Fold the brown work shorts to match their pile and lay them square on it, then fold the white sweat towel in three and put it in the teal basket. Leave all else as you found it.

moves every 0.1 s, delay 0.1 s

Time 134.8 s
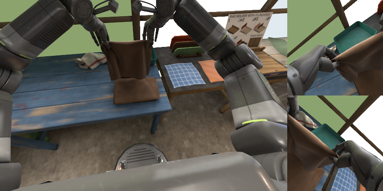C556 R510571377493600499471499596002t522543622i528560626m504560625r488554622l472556609e581555317 L459570370507600502516501401001t520457623i523440626m505442626r488449620l472447609e402548293 E492552

hold
hold
hold
hold
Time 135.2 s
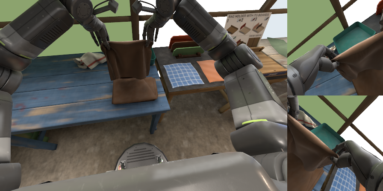C556 R510571377493600499471499596002t522543622i528560626m504560625r488554622l472556609e583555317 L459570370507600502516501401001t520457623i523440626m505442626r488449620l472447609e404548293 E492552

hold
hold
hold
hold
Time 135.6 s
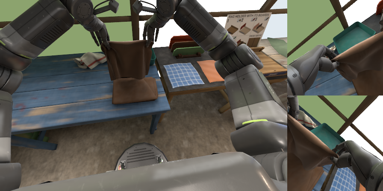C556 R511571377493600499471499596002t522543622i528560626m504560625r488554622l472556609e583555317 L459570369507600502516501401001t520457623i523440626m505442626r488449620l472447609e404548293 E492552

hold
hold
hold
hold
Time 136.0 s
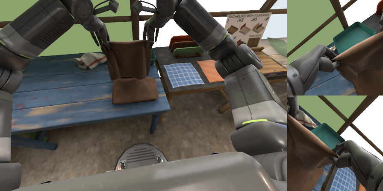C556 R511571377493600499471499596002t522543622i528560626m504560625r488554622l472556609e583555317 L459570370507600502516501401001t520457623i523440626m505442626r488449620l472447609e404548293 E492552

hold
hold
hold
hold
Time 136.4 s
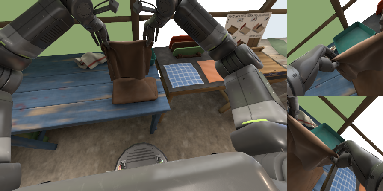C556 R511571377493600499471499596002t522543622i528560626m504560625r488554622l472556609e583555317 L459570369507600502516501401001t520457623i523440626m505442626r488449620l472447609e404548293 E492552

hold
hold
hold
hold
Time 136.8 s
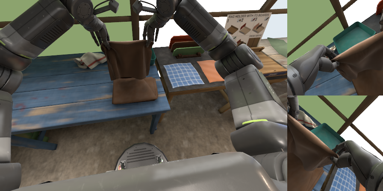C556 R511571377493600499471499596002t522543622i528560626m504560625r488554622l472556609e583555317 L459570370507600502516501401001t520457623i523440626m505442626r488449620l472447609e404548293 E492552

hold
hold
hold
hold
hold
